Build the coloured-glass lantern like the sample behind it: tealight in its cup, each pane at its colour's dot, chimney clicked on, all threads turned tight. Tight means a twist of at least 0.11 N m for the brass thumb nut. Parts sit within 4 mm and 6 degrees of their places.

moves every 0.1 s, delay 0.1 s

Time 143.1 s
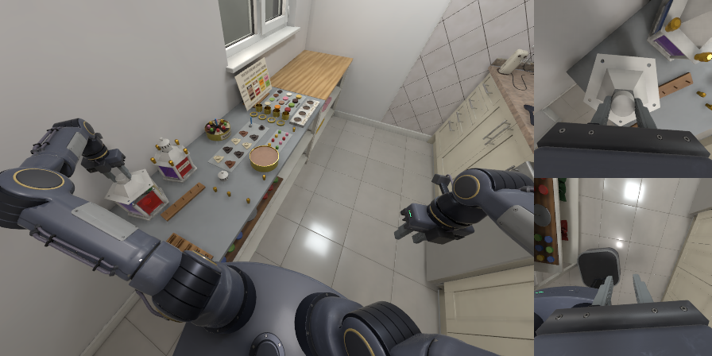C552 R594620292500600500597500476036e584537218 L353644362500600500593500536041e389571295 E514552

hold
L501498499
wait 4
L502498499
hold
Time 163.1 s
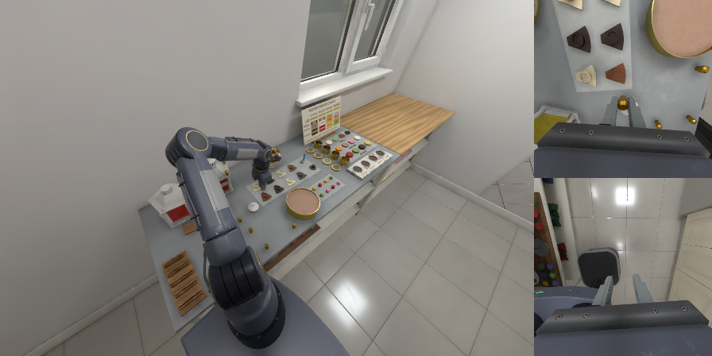C546 R612623228500600500567500426036e563539172 L494669396500600500547500412018e448571345 E547546

B492502498
B492502497
B491502497
B490502497
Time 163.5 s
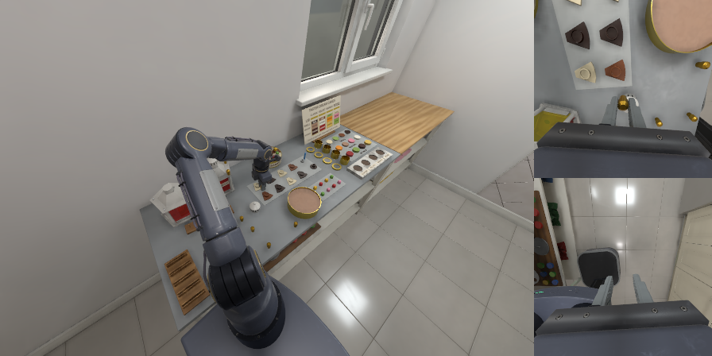C546 R612623228500600500567500426036e564539172 L494669396500600500547500412018e448571345 E547546

B490502497
B490502497
B489502496
B489502496
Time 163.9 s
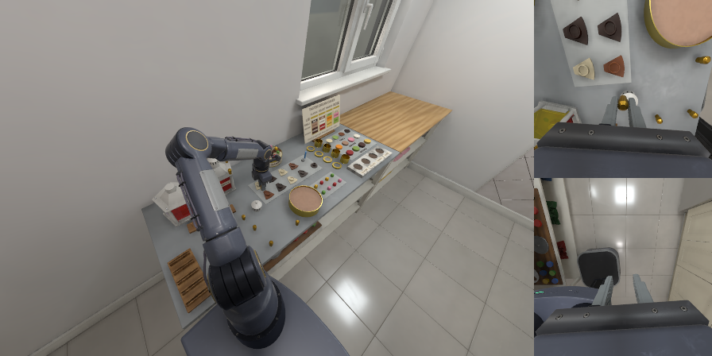C546 R612623228500600500567500426036e563539172 L494669396500600500547500412018e448571345 E547546

B489502497
B489502497
B489503496
B489503496
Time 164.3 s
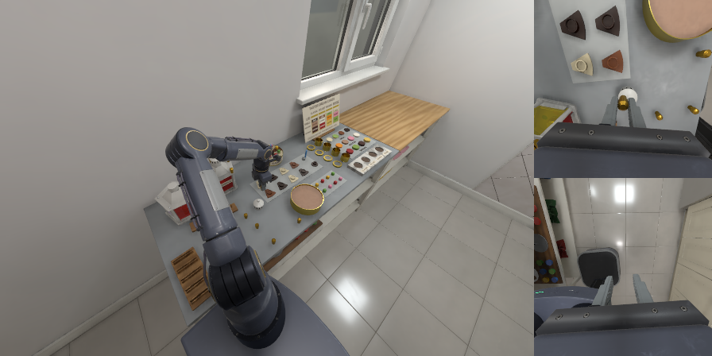C546 R612623228500600500567500426036e564539172 L494669396500600500547500412018e448571346 E547546

B489502497
B489502497
B490502496
B490502496
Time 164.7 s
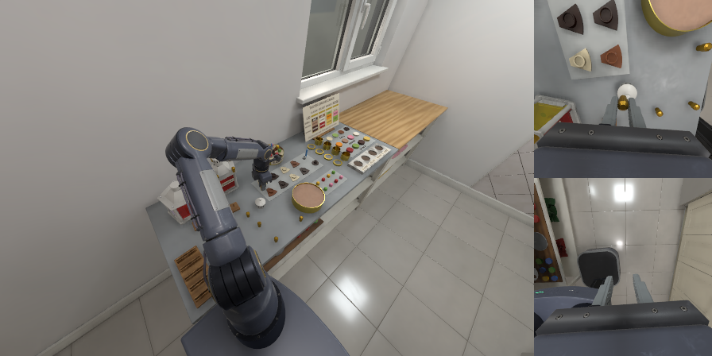C546 R612623228500600500567500426036e564539173 L494669396500600500547500412018e448571346 E547546

B491502497
B491502498
B491502498
B492502497
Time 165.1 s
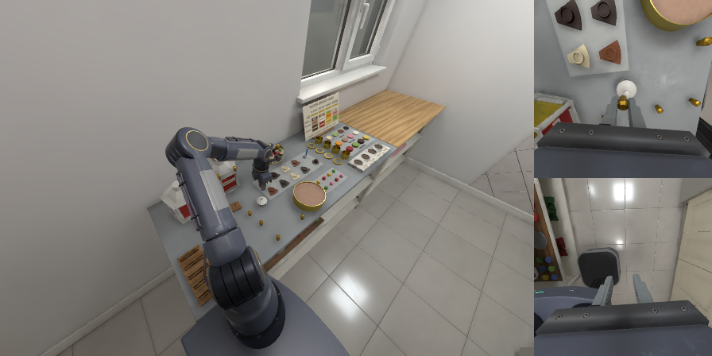C546 R612623228500600500567500426036e563539172 L494669396500600500547500412018e448571346 E547546

B493502497
B494501498
B495501499
B496501499
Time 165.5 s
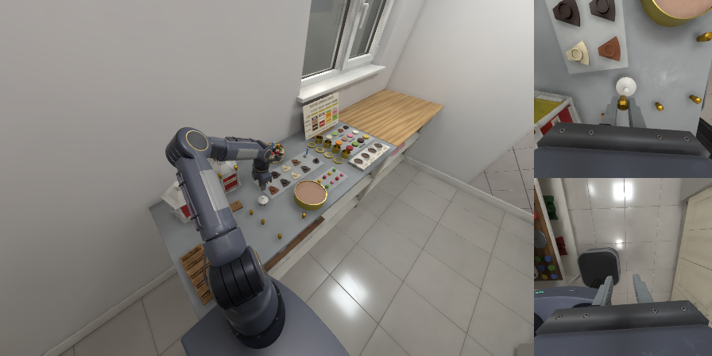C546 R612623228500600500567500426036e563539172 L494669396500600500547500412018e448571345 E547546

B497501499
hold
hold
hold
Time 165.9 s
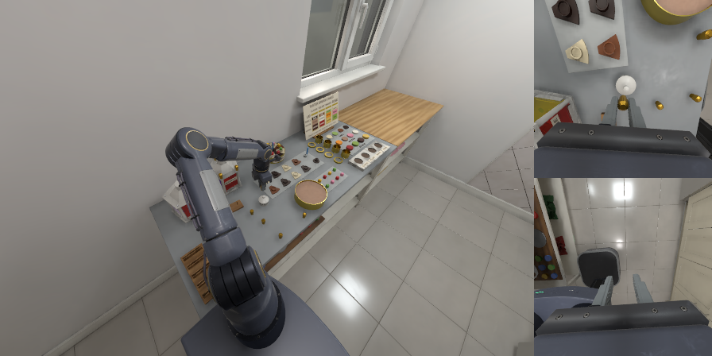C546 R612623228500600500567500426036e563539172 L494669396500600500547500412018e448571345 E547546

hold
hold
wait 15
L496493499500498500500
L490487500500494500500
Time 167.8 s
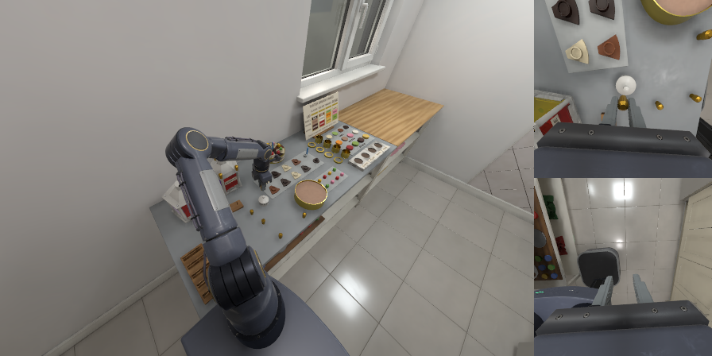C546 R612623228500600500567500426036e563539172 L494669396500600500547500412018e448571345 E547546

L476481501500487500500
L460479502500480500500
L444479502500471500500
L436481503500464500500
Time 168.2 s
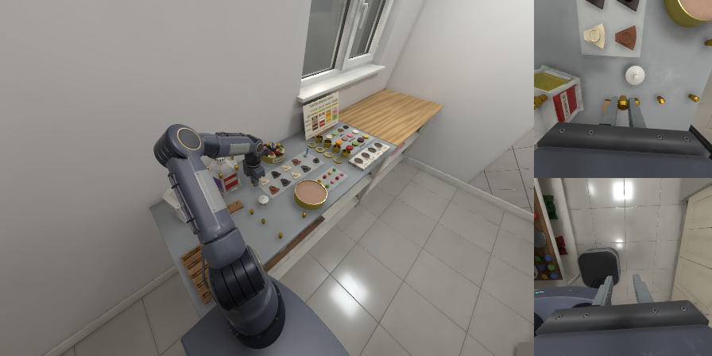C546 R612623228500600500567500426036e563539172 L482661397500600500565500424018e446566340 E547546

L433483504500458500500e487488479
L431483504500454500500e489492482
L432483504500451500500e491494486
L432483504500449500500e493497490
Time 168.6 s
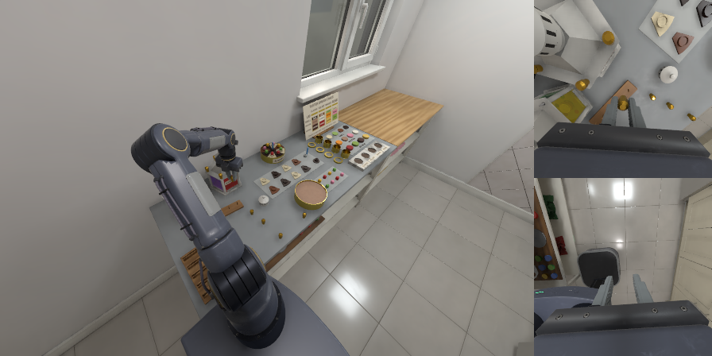C546 R612623228500600500567500426036e563539172 L459655399500600500594500466018e441561331 E547546

L431483504500447501500e493500494
L433484504500449501500e492505498
L434484504500450500500
L432484504500450500500
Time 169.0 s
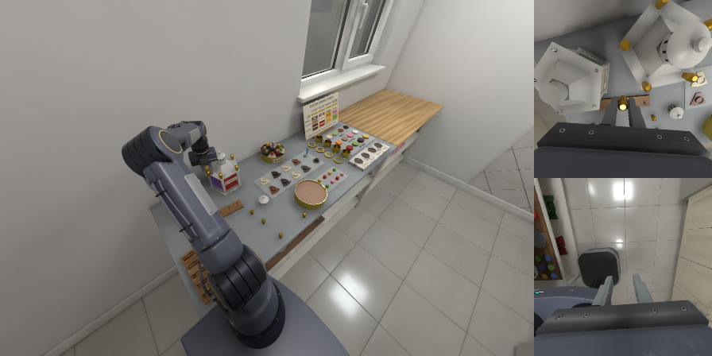C546 R612623228500600500567500426036e563539172 L427648401500600500589500546018e438561329 E547546

L433484504500453500500
L434486504500457501500
L438498503500463501500
L446511503500469501500
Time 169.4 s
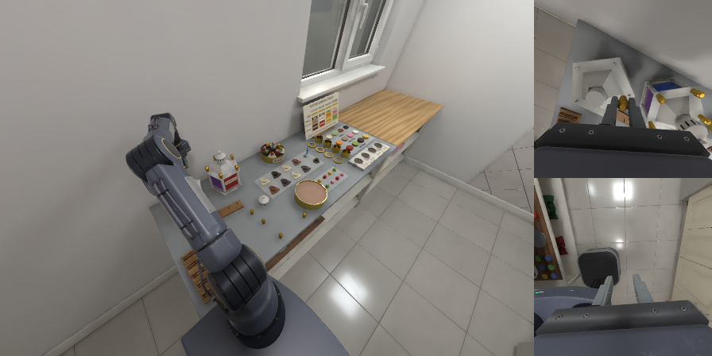C546 R612623228500600500567500426036e563539172 L400642403500600499542501591018e433569332 E547546

L465521502501478501500
L483523501501487501500
L494519500501494501500
L499513500500497500500
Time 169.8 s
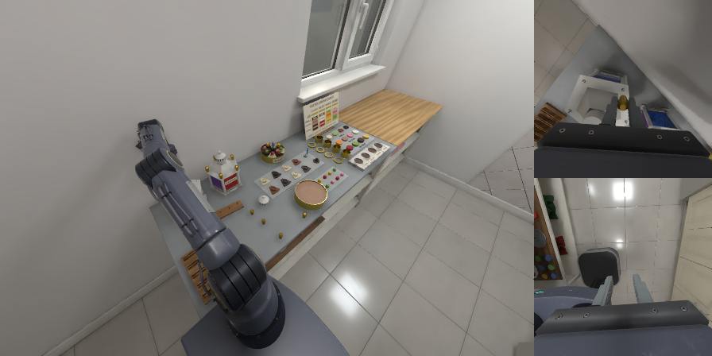C546 R612623228500600500568500426036e563539172 L388650404500600499517501599018e429582338 E547546

L501506499
L501501499
hold
hold
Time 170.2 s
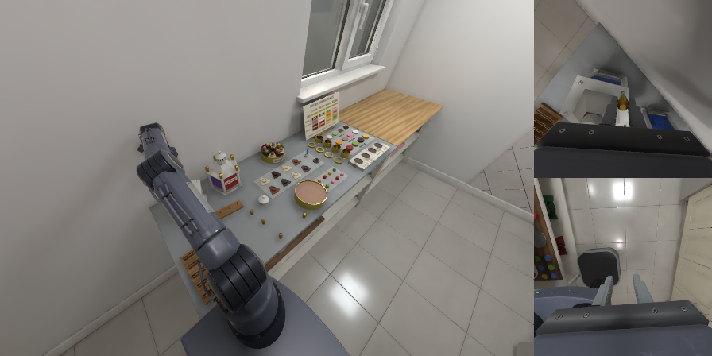C546 R612623228500600500567500426036e563539172 L387654404500600499514501599018e428584338 E547546

hold
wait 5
L500505499
L501511499
L501515499
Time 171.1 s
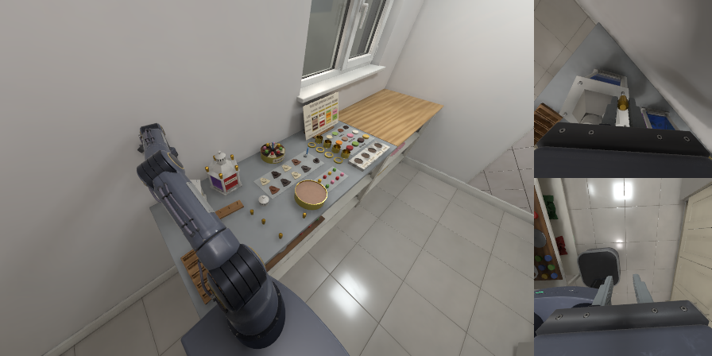C546 R612623228500600500567500426036e563539172 L387655404500600499514501599018e428584339 E547546

L501513499e496505498
L501512498
L500509499
L500504499
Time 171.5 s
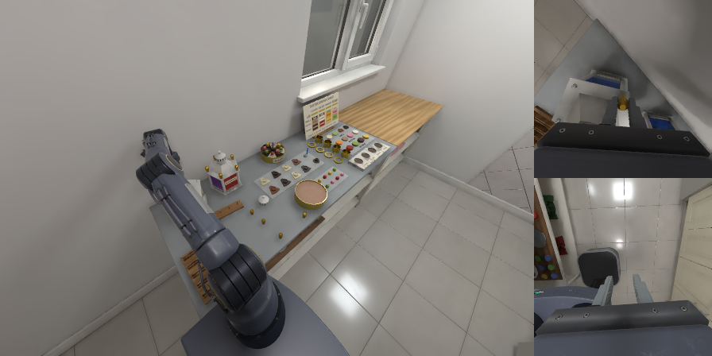C546 R612623228500600500568500426036e563539172 L388660404500600499514501599018e426586338 E547546

hold
hold
L500500499500514501500
L500500499501529501500
L500500499501543501500
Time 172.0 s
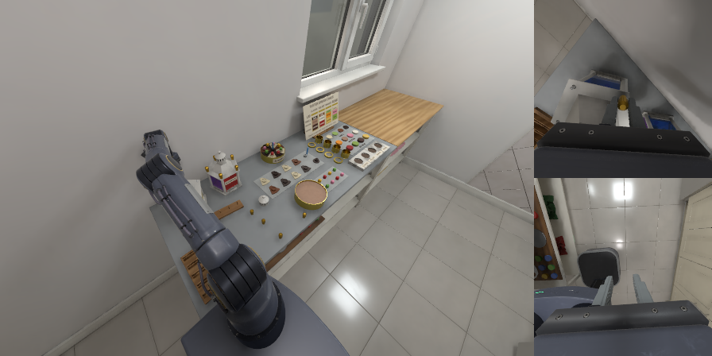C546 R612623228500600500567500426036e563539172 L387661404500600499520501598018e426587338 E547546

L500500499500550501500
L500500499499555501500
L500500499499557501500
L500500499500556501500e494502495
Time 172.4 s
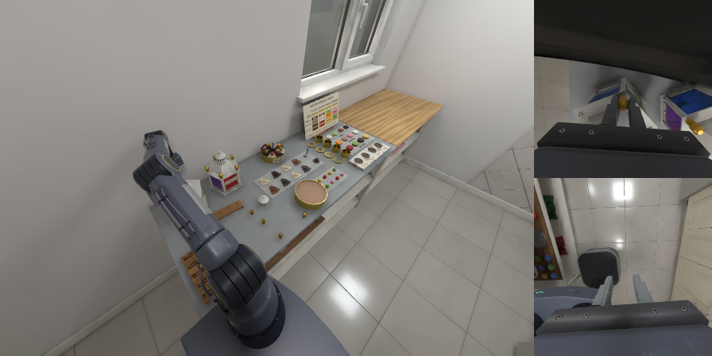C546 R612623228500600500567500426036e563539172 L387661404499600501577501563018e425586337 E547546

L500500499500557501500
L500500499500557502500
L500500499499556502500
L500500499499556502500
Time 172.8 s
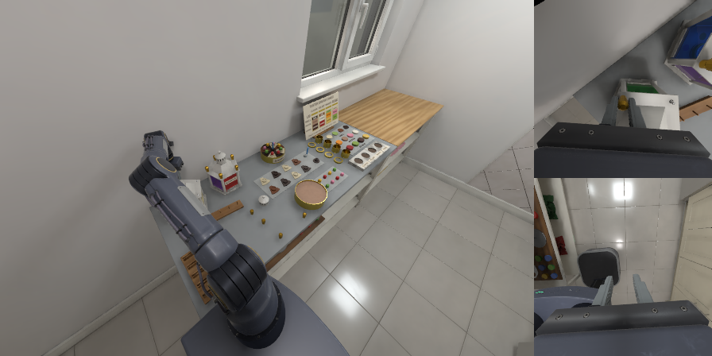C546 R612622228500600500567500426036e563539172 L387661404499600502599502488018e423586335 E547546

L500500499499556502500e495502494
L500500500500548502500
L500500500500538502510
L500500500501522502509
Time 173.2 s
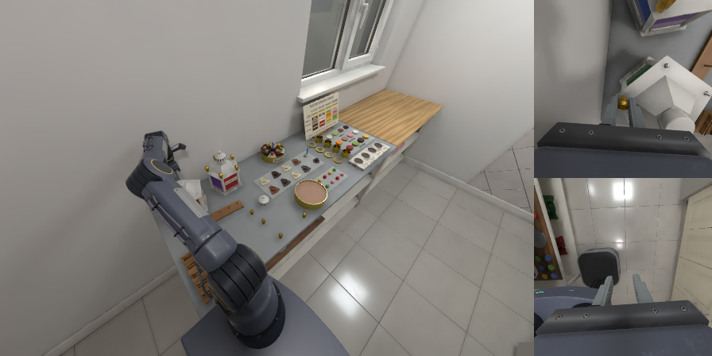C546 R612623228500600500567500426036e563539172 L387662404498600502565503424018e421587334 E547546

L500500499501509501500
hold
hold
L501499500
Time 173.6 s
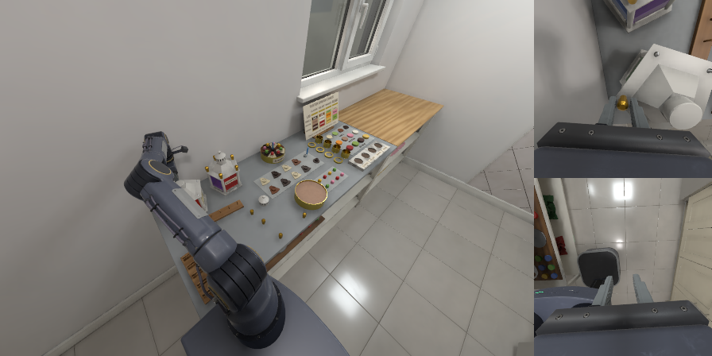C546 R612623228500600500567500426036e563539172 L387662404498600503549504413027e421587333 E547546

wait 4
L501498499
hold
hold
hold
L501499499500486500500
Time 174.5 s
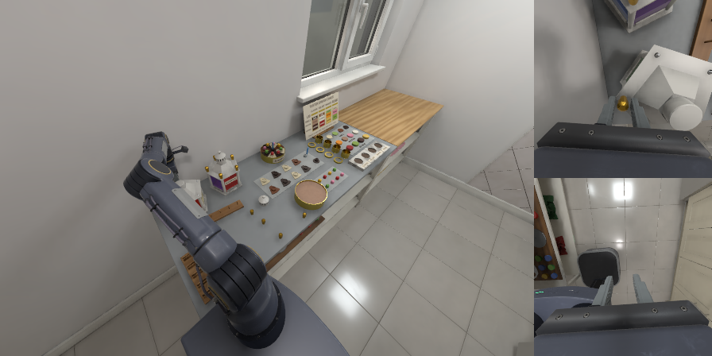C546 R612623228500600500567500426036e563539172 L388662404497600503549504413027e421587333 E547546

L501499499501470499500
L501499499501455499500
L500499499501446499500
L500499499502442499500e503498504
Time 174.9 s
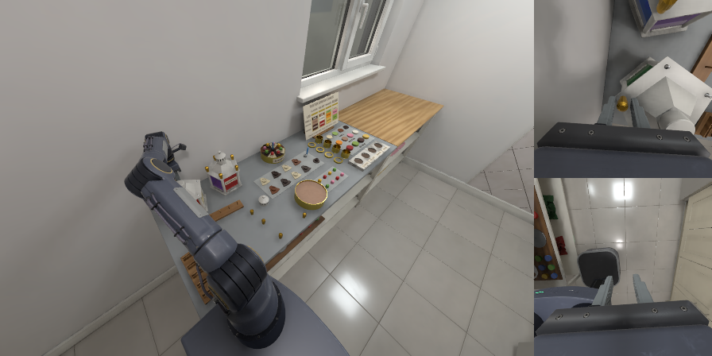C546 R612623228500600500567500426036e563539172 L388662404497600503577504437027e422586333 E547546

L500499499502440498500
L500499498502440498500
L501498499502439498500
L501498499502439498500e503498502
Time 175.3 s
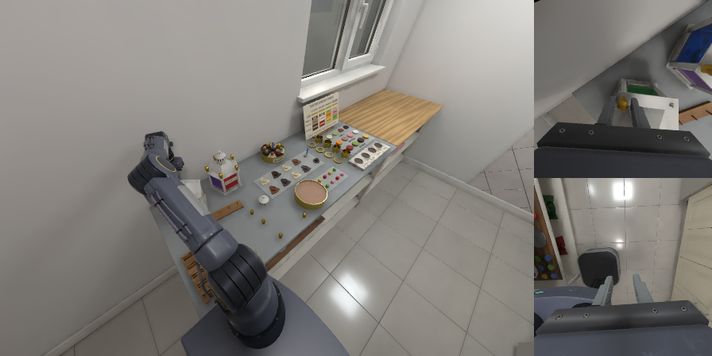C546 R612622228500600500567500426036e563539172 L388662404497600502599502514027e424585335 E547546

L501499499502440498500
L500499499502440498500
L500499499502439499500
L501499499502439499500
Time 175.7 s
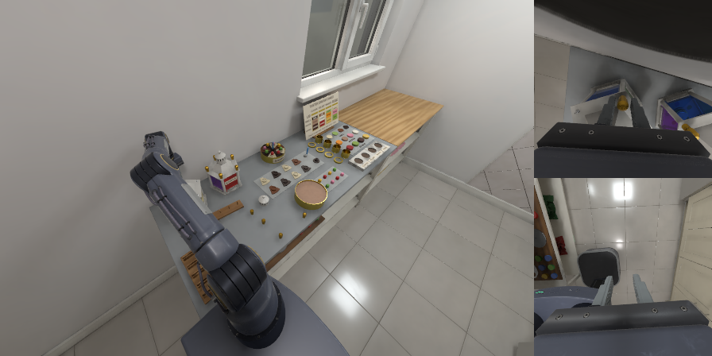C546 R612622228500600500567500426036e563539172 L388662404498600503555499584027e426584336 E547546

L501499499502440498500
L500498499502440498500e503499504
L500498499502440498488
L501499499501450499500
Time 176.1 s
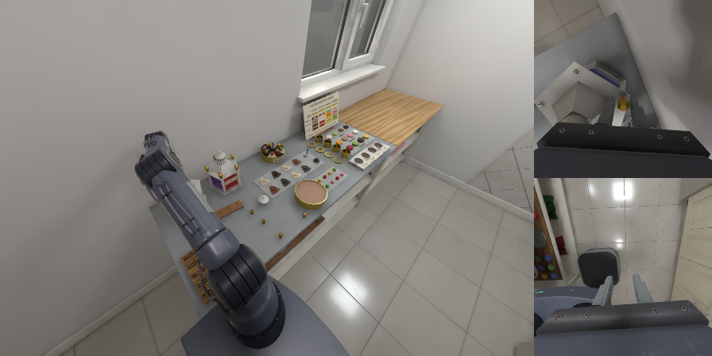C546 R612622228500600500567500426036e563539172 L388662404498600503471497596027e428582338 E547546

L500499499501463499500
L500499499500491500500
L501499499500520501500
L501499499499543501500e494502494
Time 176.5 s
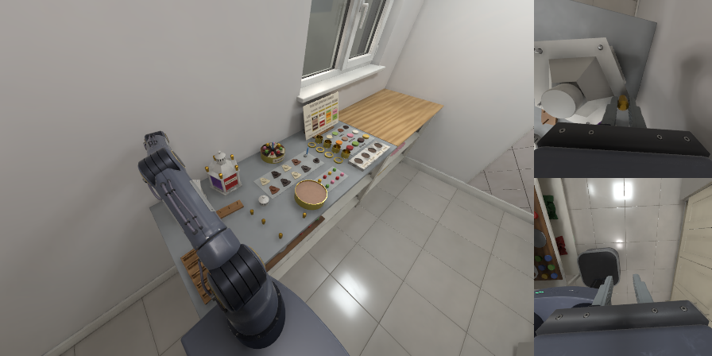C546 R612623228500600500567500426036e563539172 L388662404498600503430497571019e429582339 E547546

L501499499499554501496
L501499499498559502500
L500499499498560502500
L500499499498561502500
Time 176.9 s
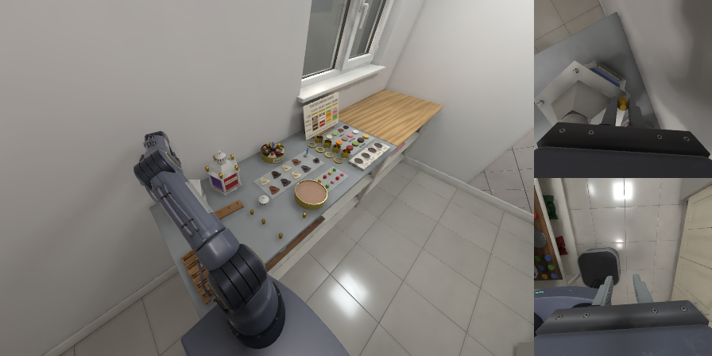C546 R612623228500600500567500426036e563539172 L388662404498600503491497600018e427583337 E547546

L500499499499561501500
L500499499499561502500
L501499500498560502500e494505496
L501499500498560502500
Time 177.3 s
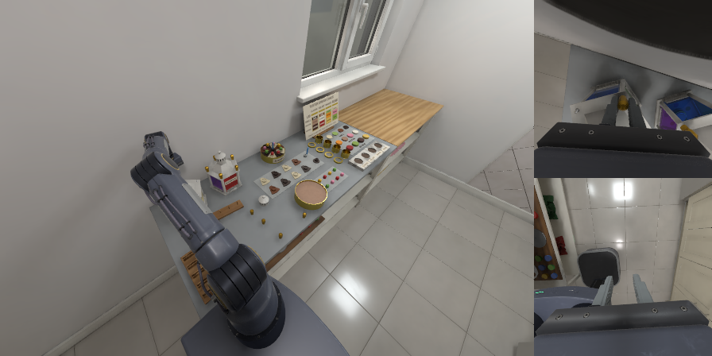C546 R612623228500600500567500426036e563539172 L388662404498600503569499572018e425583336 E547546

L501499500498560502500
L501499500499560502500
L501499500499560502500
L501499500498559502500
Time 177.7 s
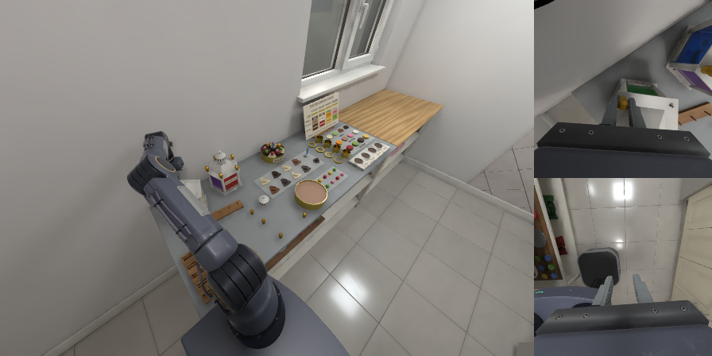C546 R612622228500600500567500426036e563539172 L388662404498600503600502494018e423585334 E547546

L501499500498559502500e496505496
L502499500499552502500
L502499500500540501510
L502499500500524501509
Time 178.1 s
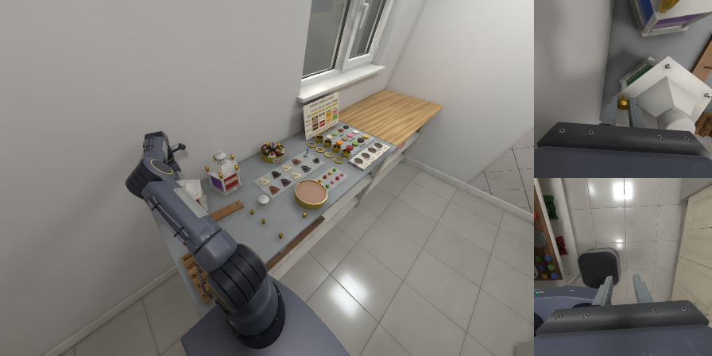C546 R612622228500600500567500426036e564539172 L388662404498600502566503425018e422587333 E547546

hold
hold
hold
hold
